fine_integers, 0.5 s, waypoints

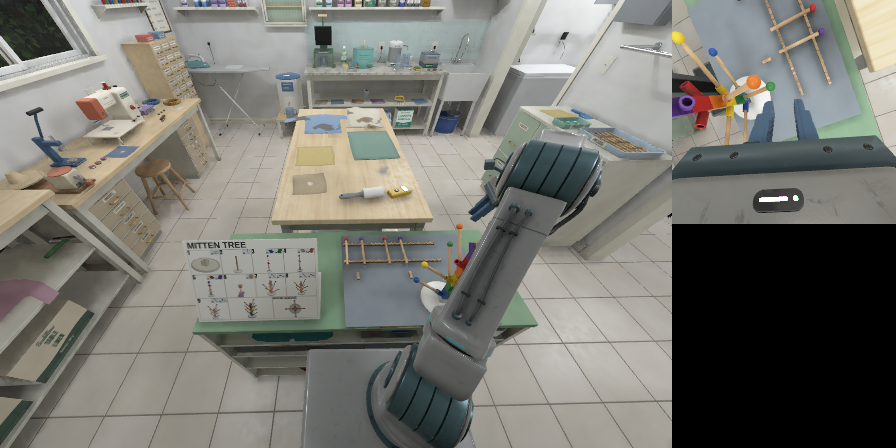R 524 -303 1104, 0 39 -92, 95 -29 -12, 24. Base. Camera 4 149 1604, 69 -1 -72, -1 -100 0
52393,-30307,110447,-22666,-16449,-3385,2378,0,0,0

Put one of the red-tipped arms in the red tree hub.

57952,-19398,102320,-13603,-25697,-2040,2378,1,0,2
